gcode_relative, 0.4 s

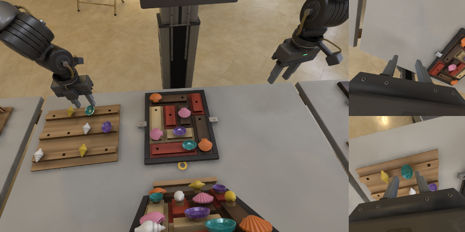R 344 -429 859, 0 1 -100, 4 100 1, 43. L 429 240 981, 0 0 -100, 17 -99 0, 47. Camera 790 -165 1393, -54 9 -84, 15 99 1

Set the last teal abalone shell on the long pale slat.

T1 G91 G1 X0.1 Y-0.7 Z-6.6
T2 G91 G1 X0.0 Y-0.1 Z0.0
